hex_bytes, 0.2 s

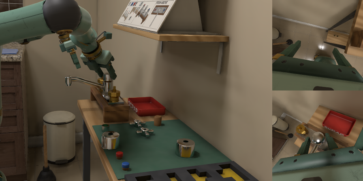R -101 247 1156, 35 75 56, 85 0 -52, 51. L -278 265 1475, 33 94 10, 29 0 -96, 110. Base. Camera 385, 1 25 97, 100 -4 0

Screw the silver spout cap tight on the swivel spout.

8068058029BF8195EAE55800800800800800800000800800800
